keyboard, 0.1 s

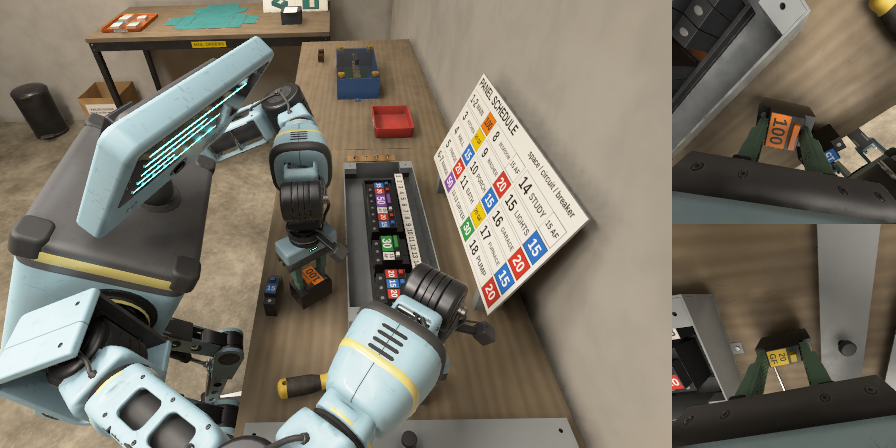R 120 633 316, 0 100 1, 9 1 -100, 43. L -70 632 520, 0 100 1, -81 0 -59, 43. Base. Camera 1565, -2 68 73, 100 2 0

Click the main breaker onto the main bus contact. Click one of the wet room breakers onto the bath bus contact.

R> r18 w7 q1 x11 L> d4 r16 w9 q4 x11
